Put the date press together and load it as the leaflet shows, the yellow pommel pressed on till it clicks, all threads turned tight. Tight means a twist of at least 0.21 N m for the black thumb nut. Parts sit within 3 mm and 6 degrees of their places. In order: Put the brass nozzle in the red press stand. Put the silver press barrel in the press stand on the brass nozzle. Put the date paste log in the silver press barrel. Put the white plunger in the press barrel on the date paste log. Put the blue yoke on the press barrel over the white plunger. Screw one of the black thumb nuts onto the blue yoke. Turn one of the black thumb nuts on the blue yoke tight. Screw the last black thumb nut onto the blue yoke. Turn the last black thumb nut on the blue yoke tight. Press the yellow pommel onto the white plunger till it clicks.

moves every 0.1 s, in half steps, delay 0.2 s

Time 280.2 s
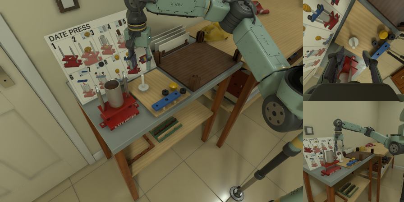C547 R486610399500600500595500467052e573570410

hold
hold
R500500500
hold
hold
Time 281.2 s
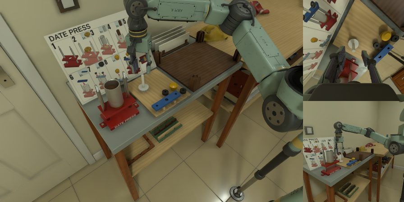C547 R486616399500600500595500467038e574572411

R500542500
R500532500
R500522500
R500508500
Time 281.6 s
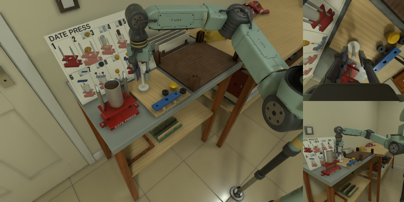C547 R486625399500600500594500467030e574577413

R500502500
hold
hold
R500500500500500500470
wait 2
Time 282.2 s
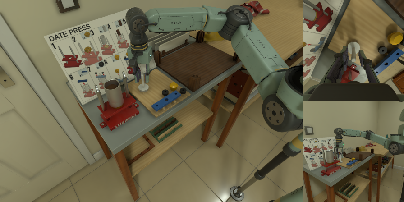C547 R486627399500600500594500467030e574577413

hold
hold
hold
hold
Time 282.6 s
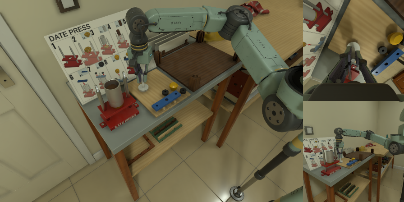C547 R486627399500600500594500467010e574577413

hold
R499490498
R496472497
R485448492
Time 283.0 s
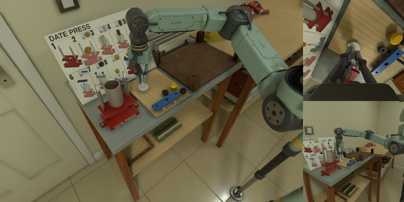C547 R486626399500600500594500467009e574577413

R471426484500502500500
R456414476
R444414471500502500500
R437418468
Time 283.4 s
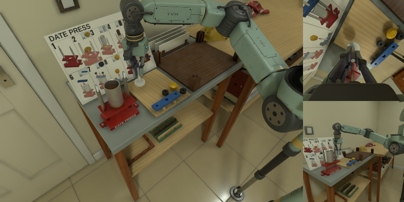C547 R480612396500600500594500466009e568570409

R436422466503502501500
R438424460503504501500
R441422452
R455428440500502500500
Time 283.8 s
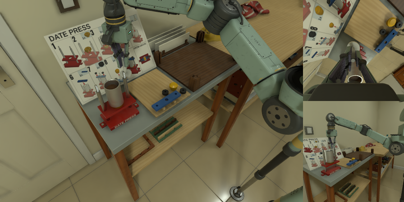C547 R467594388500600500594500465009e552562397

R471436425501502502500
R490452417501504502500
R504470414
R511492431
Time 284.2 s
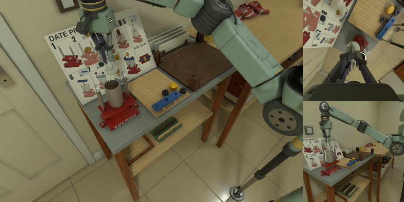C547 R460581373500600500593500463009e542556386

R508512460
R504518482
hold
hold
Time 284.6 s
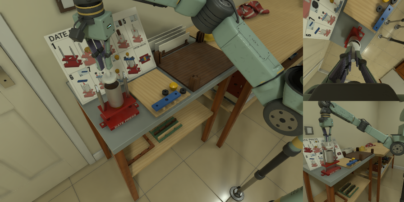C547 R462582363500600501593500462009e543555385

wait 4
R500500500
hold
hold
R500512500
R502524499
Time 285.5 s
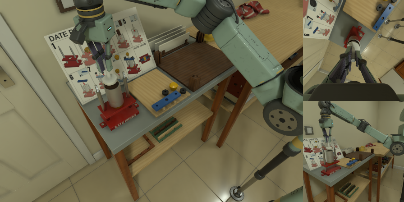C547 R462582363500600500593500462009e543555385

R503530501
R501528502
R500524500
R500520500
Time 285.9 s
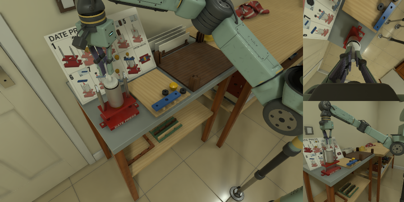C547 R462587363500600500593500462009e544557388

R502512499
R504504498
R504500498
hold
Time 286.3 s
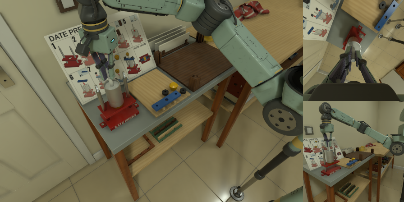C547 R463590363500600500593500462009e544559389

R498500501
R496500502
R496500502
hold
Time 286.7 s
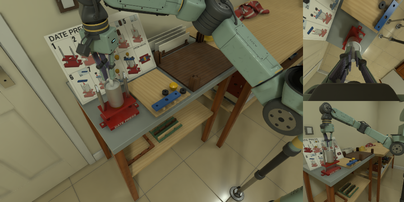C547 R463590363500600500593500462009e544559389

hold
hold
R500500500500502500530
hold
R500500500500500500500
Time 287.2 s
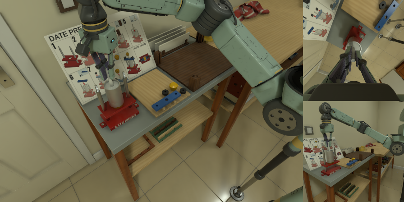C547 R462590363500600500593500462009e544559389

hold
hold
hold
hold
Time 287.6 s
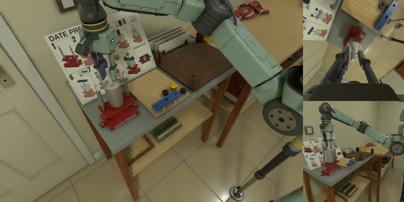C547 R462590363500600500592500462034e544559389

hold
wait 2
R500480500
R501458502
R514436509500504500500
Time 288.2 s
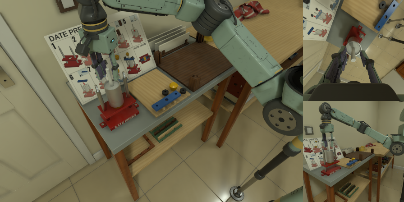C547 R462590363500600500592500462039e544558388

R528432519500508500500
R553466535500516500500
R575516546500522500500e580494553
R585552545500526500500e598506565
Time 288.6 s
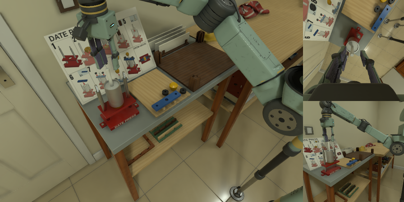C547 R466577366500600500591500458039e548553388

R585566532499526498500
R584574517499526498500e581534559
R582578509499526498500e571550557
R577578504499524498500e570546547
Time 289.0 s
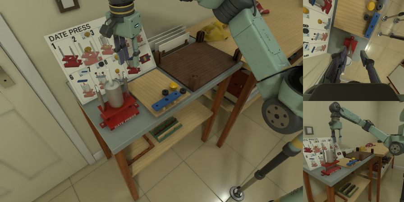C547 R484588374500600500582501442039e568556402

R575578501499524498500
R576580498499524498500
R572580500500522500500
R556584502500518500500
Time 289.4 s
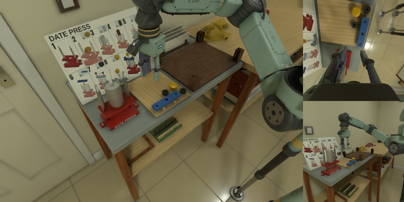C547 R500605375500600501570501428039e583564410

R537582501497512499500
R515562499
R506542499
R500518500
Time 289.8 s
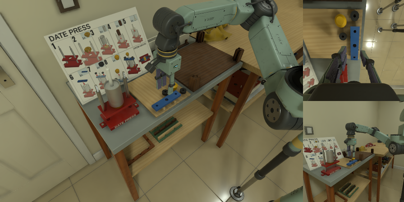C547 R511622375500600500561500421039e592571413

hold
hold
hold
hold
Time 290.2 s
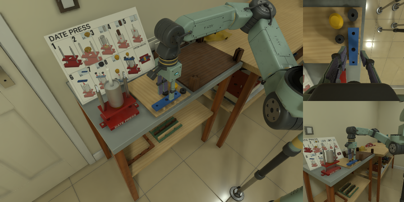C547 R511626375500600500561500421039e592572414

R500510500
R501522502
R501530502
R500530500
R500524500
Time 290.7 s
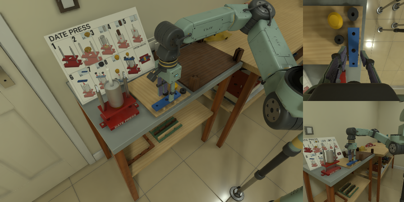C547 R511630375500600500561500421039e592574414

R500518500
R500510500
hold
hold
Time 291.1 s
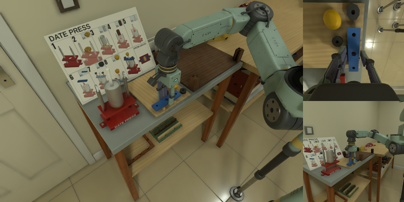C547 R511634375500600500561500421039e592575415

hold
R500500500500500500461
hold
hold
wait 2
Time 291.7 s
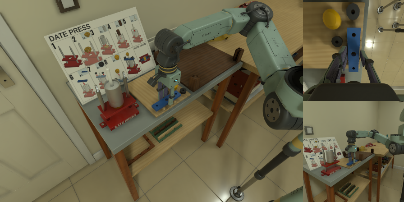C547 R511634375500600500561500421032e592576415

hold
R500490500
R497472499
R488448495
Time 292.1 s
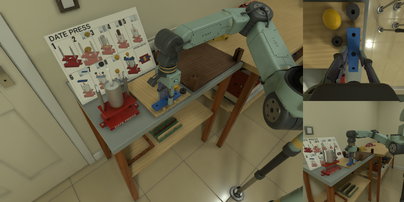C547 R511634375500600500561500421032e592575415

R475424486
R462410480
R450408474
R445412473
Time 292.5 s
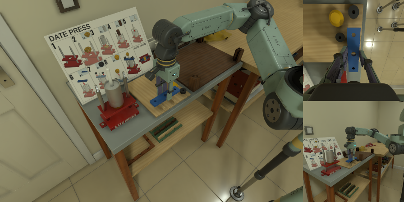C547 R507622373500600500561500421032e587568412

R444416471
R442416472
R440416473e423486471
R438418474e421490467
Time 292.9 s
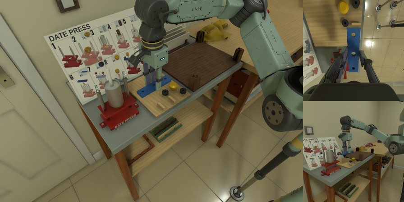C547 R496603367500600500561499421032e573559405

R436422477e426478455
R430426483
R422430489
R420446502
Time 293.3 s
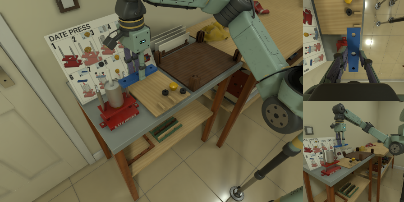C547 R482585362500600499561499421032e557555396

R417462510
R433486511
R459508508
R483516507
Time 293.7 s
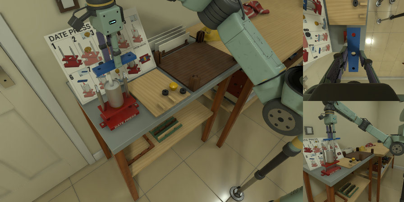C547 R466575362501600499561499421032e543553383

hold
hold
R500500500
hold
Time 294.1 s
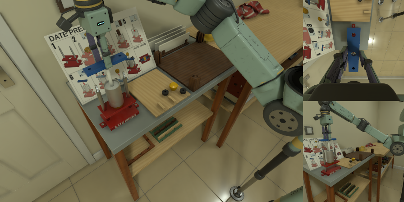C547 R462577363500600500561500421032e542554383

hold
R500500500
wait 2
R500506500
R500514500
R500516500
R500518500
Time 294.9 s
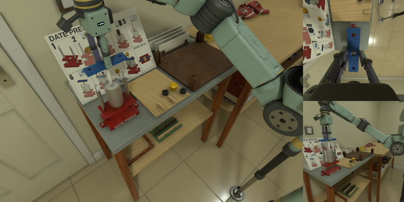C547 R462578363500600500561500421032e542555384

R500522500
R500528500
R500534500
R500538500
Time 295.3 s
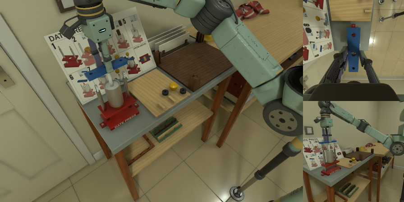C547 R462583363500600500561500421032e542557386

R501534502
R500526500
R502526499
R502532499
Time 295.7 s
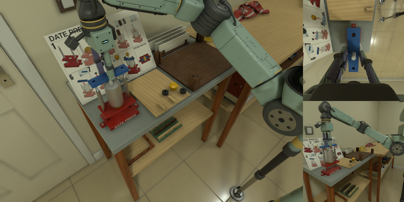C547 R462590363500600500561500421032e543560389

R500530500
R500520500
R500508500
R500502500
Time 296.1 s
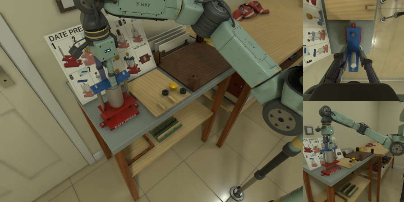C547 R462596363500600500561500421032e544562391

hold
hold
R500502500500500500510
hold
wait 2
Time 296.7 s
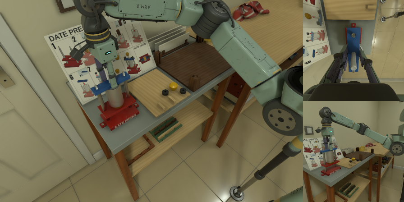C547 R462597363500600500561500421034e544562391

hold
hold
R500490500
R500472500
R500444500
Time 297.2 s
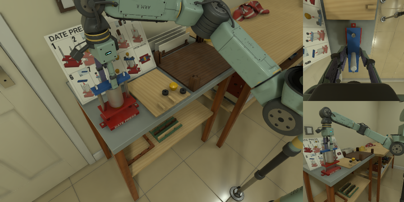C547 R462597363500600500561500421042e544562391

R504416503500498500500
R519418515500480500500
R547450536502452499500
R569490554502432499500
